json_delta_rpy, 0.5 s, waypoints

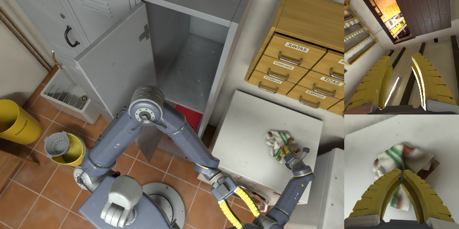R 811 -457 885, 62 38 -68, 15 -91 -38, 0. L 259 -348 1384, -33 -94 11, 88 -26 41, 51. Camera 131 -128 2229, 31 25 -92, 60 -80 -1

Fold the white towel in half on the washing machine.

{"right": {"position": {"x": -1.5, "y": -5.4, "z": 13.3}}, "left": {"position": {"x": 8.2, "y": 2.7, "z": -7.2}, "rotation": {"roll": 1.2, "pitch": 1.5, "yaw": 3.1}, "grip": 0.45}}
